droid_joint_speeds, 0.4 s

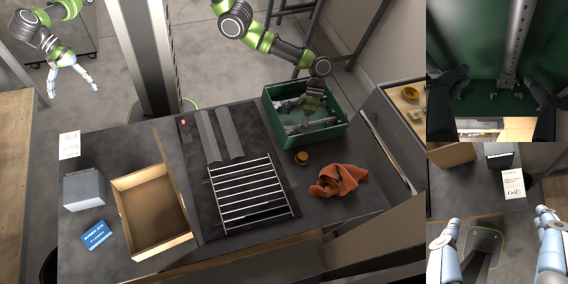R joints 5 -26 137 48 -97 71, 373 -142 219, 48 13 -87, 26 -97 0, 126, tips 0 -75 146, 12 74 147, -12 74 147. L joints 70 29 51 48 -75 120, 361 671 59, 13 -35 -93, 97 24 4, 94, tips 0 56 146, 12 -55 147, -12 -55 146. Torso joints 734. Base. Camera 1009 386 982, -50 -2 -86, -5 100 0

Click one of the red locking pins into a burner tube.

[0.00, 0.00, 0.00, 0.00, 0.00, 0.00, 0.00, 0.000, 0.000, 0.000, 0.000, 0.000, 0.000, 0.000, 0.000, 0.000, -0.04, -0.18, 0.29, -0.02, -0.05, 0.12, 0.25, 0.000, 0.000, 0.000, 0.000, 0.000, 0.000, 0.000, 0.000, 0.000, 0.000, 0.000, 0.000, 0.000]
